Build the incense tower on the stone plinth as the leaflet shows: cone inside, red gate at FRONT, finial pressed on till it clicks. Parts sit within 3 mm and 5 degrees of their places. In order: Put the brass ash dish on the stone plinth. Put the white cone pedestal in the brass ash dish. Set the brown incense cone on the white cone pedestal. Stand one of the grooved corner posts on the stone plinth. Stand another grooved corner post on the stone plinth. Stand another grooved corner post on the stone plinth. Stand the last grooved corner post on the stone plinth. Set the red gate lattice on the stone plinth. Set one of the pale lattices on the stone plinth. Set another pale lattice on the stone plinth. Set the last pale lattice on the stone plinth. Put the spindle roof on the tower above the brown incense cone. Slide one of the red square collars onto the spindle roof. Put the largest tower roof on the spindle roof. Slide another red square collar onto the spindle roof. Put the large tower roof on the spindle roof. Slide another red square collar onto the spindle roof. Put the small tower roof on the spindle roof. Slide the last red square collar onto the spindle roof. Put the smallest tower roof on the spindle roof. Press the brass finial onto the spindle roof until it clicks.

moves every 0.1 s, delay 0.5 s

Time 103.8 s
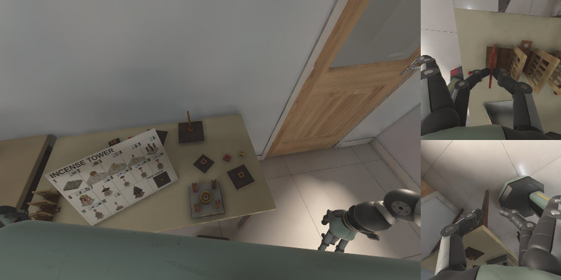C555 R607681269499600499462499407030t500475645i523601631m500523646r477600631e643556230 L313690276501600491483509598001t500511645i523401633m500493647r477398629e355557257

Li500503502r500507504
L500498499i500505503r500504502
Li500502501r500505503
Li500502501r500507504
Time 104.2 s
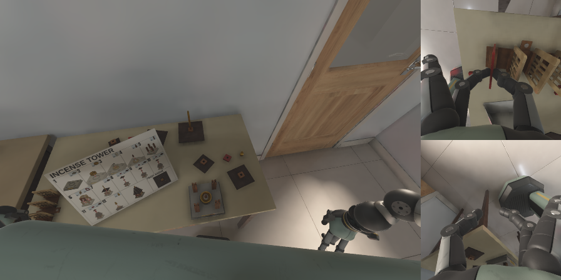C555 R607681269499600499462499407030t500475645i523601631m500523646r477600631e643556230 L313690275501600491483509598000t500510644i523406637m500494646r477404635e355557257

Li500503501
L501496499
L501490499i500504502
L500485499i500505502r500502501
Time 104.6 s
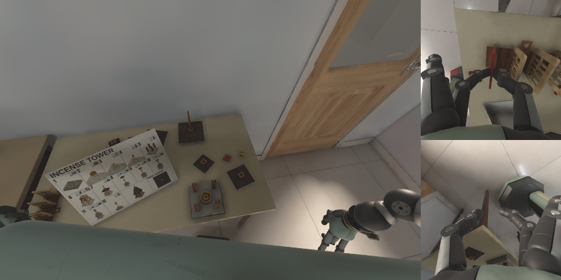C555 R607681269499600499462499407030t500475645i523601631m500523646r477600631e643556230 L313690275501600491483509598000t500510644i523411640m500494646r477412640e355557257

L500483499
L501481499
L501477499i500503501
L500467499e497485479
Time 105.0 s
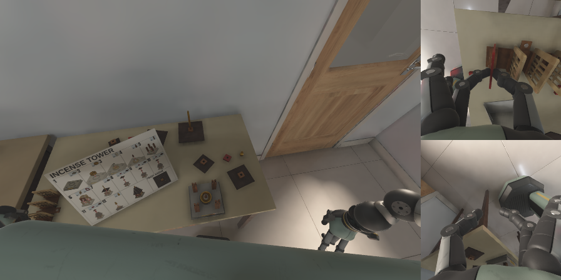C555 R607681269499600499462499407030t500475645i523601631m500523646r477600631e643556230 L313689275501600491483509598000t500510644i523416642m500494646r477418644e354557256

L500454499
L501443499
L503438500
L513442502
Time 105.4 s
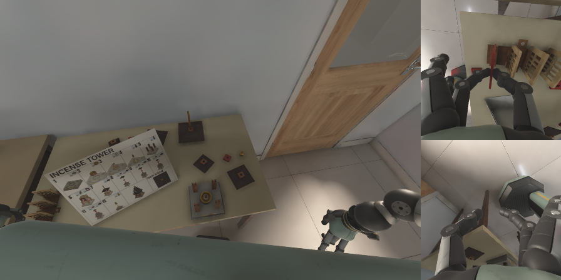C555 R607681269499600499462499407030t500475645i523601631m500523646r477600631e643556230 L313682275501600491483509598000t500510644i523421644m500494646r477420645e353553250

L529452507
L544471513e503487487
L554492516500500499500e502491495
L559507517e500498501
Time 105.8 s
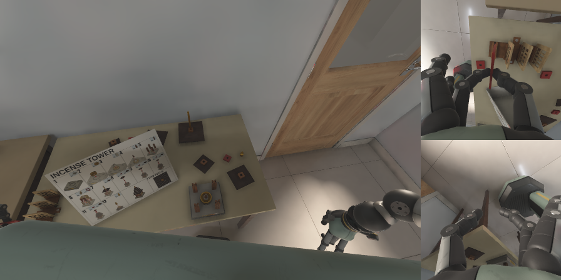C555 R607682269500600499462499408030t500475645i523601631m500523646r477600631e643557230 L313664276500600491483509598000t500510644i523422645m500494646r477420645e353547238

L561512517e499505507
L560513518500500499500e497508511
L559513516
L559512517
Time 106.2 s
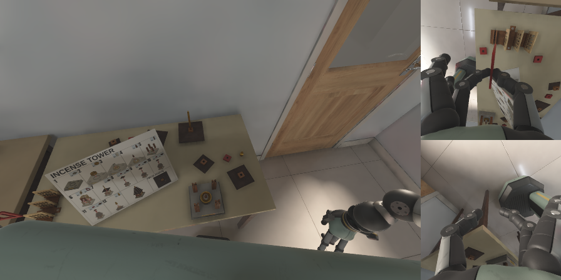C555 R607682269500600499462499407030t500475645i523601631m500523646r477600631e643557231 L324644279500600491484509598000t500510644i523422645m500495646r477420645e354540228

L560513516
L559511516500501499500
L560512517
L560512516
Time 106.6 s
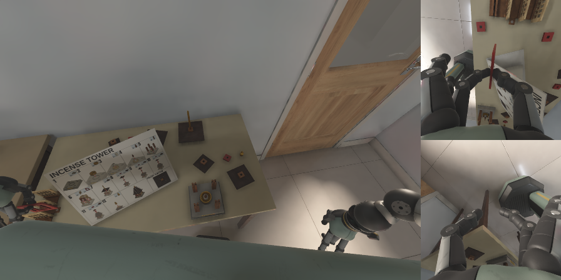C555 R607682269499600499462499407030t500475645i523601631m500523646r477600631e643556230 L350648287500600491484509598000t500510644i523422645m500495646r477420645e353540230

L560510513
L560507509
L561504505
L563501501500500499500
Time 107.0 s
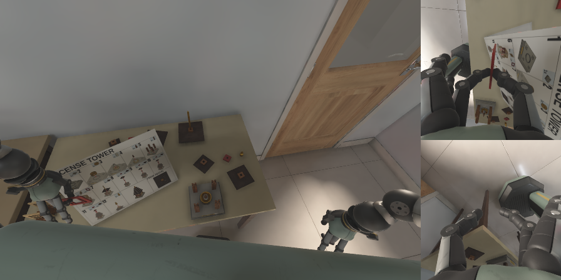C555 R607682269499600499462499407030t500475645i523601631m500523646r477600631e643557230 L375654294501600491484509598000t500510644i523422645m500495646r477420645e352545242

L562498497e521518549
L562497495e527516553
L563496496e535512558
L563497495500500499500e546500563
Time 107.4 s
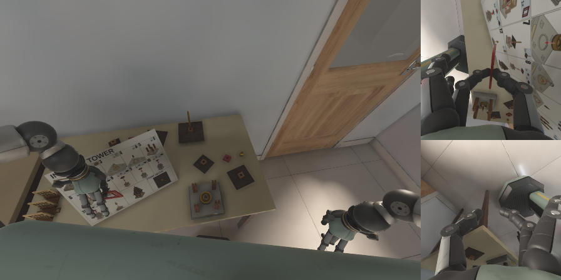C555 R607682269499600499462499407030t500475645i523601631m500523646r477600631e643556230 L402659300501600492485508599000t500510644i523422645m500495646r477420645e355553261

L562497495e554490564
L562496495e563490559
L561497495e568490551
L561497495500501499500e569495541
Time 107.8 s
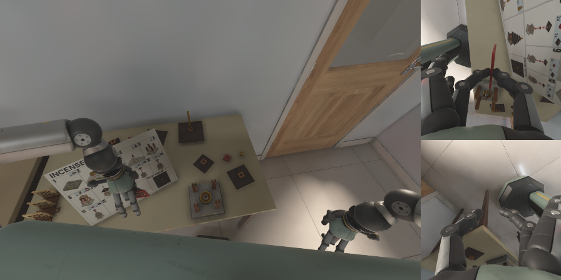C555 R607681269499600499462499407030t500475645i523601631m500523646r477600631e643556230 L429658300502600492485508599000t500510644i523422645m500495646r477420645e364561282

L563496495e571492534
L558499495e568494524
L552504495
L537509496
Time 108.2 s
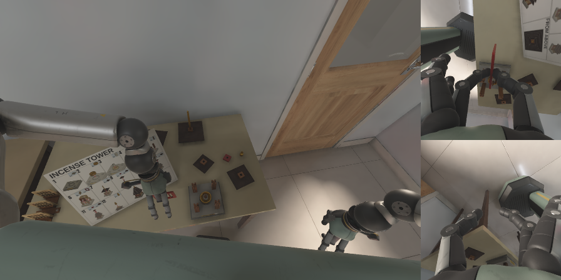C555 R607682269499600499462499407030t500475645i523601631m500523646r477600631e643556229 L457657297503600492485508599000t500510644i523422645m500495646r477420645e387559309

L516514497
L501514498
hold
L498501499
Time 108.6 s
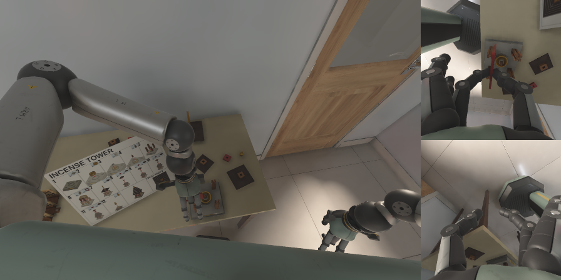C555 R607681269499600499462499407030t500475645i523601631m500523646r477600631e642556229 L483656296503600492486508599000t500510644i523422645m500495646r477420645e418556324

hold
hold
L500501499499500499500
L499503500499499498500
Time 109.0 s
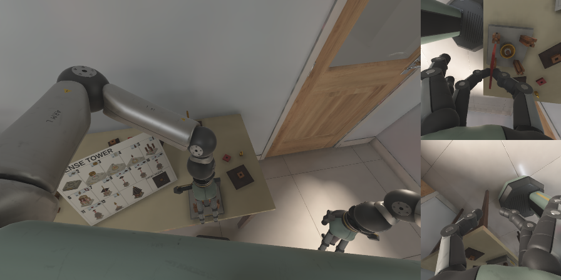C555 R606682269499600499462499407030t500475645i523601631m500523646r477600631e642556229 L493661295503600492486508599000t500510644i523422645m500495646r477420645e428561325

L498504500
L498503499500500499500
L499502499
L499502499
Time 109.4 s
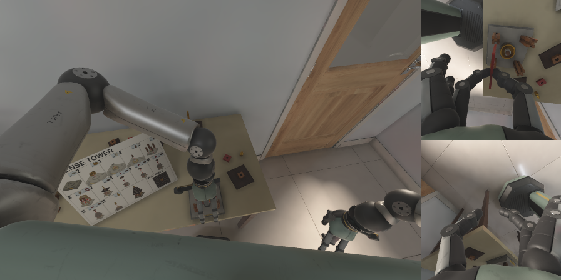C555 R607682269499600499462499407030t500475645i523601631m500523646r477600631e642556229 L493662295504600492486508599000t500510644i523422645m500495646r477420645e429561325

L499502499
L499502499
L499502499
hold
